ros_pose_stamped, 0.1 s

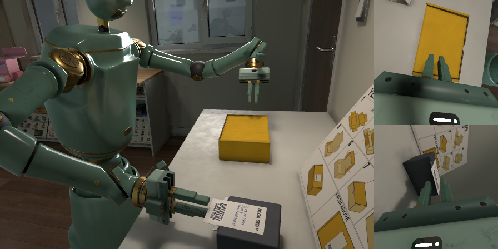R 570 -454 77, 99 -10 -6, 6 -1 100, 22. L 656 74 153, 0 -58 -81, -100 0 0, 12. Base. Camera 673 -885 440, -26 89 -37, 96 26 -6
right_pose: {position: {x: 0.5701, y: -0.4540, z: 0.0770}, orientation: {x: 0.541, y: 0.488, z: 0.461, w: 0.507}}
right_gripper: {position: 0.0217}
left_pose: {position: {x: 0.6559, y: 0.0744, z: 0.1529}, orientation: {x: 0.672, y: -0.674, z: 0.217, w: 0.216}}
left_gripper: {position: 0.0115}
base: {forward: 0.0000, left: 0.0000, turn_left: 0.000}

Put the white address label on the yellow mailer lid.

right_pose: {position: {x: 0.5861, y: -0.4556, z: 0.0773}, orientation: {x: 0.541, y: 0.488, z: 0.461, w: 0.507}}
left_pose: {position: {x: 0.6556, y: 0.0745, z: 0.1532}, orientation: {x: 0.672, y: -0.674, z: 0.217, w: 0.216}}
base: {forward: 0.0000, left: -0.0001, turn_left: 0.000}
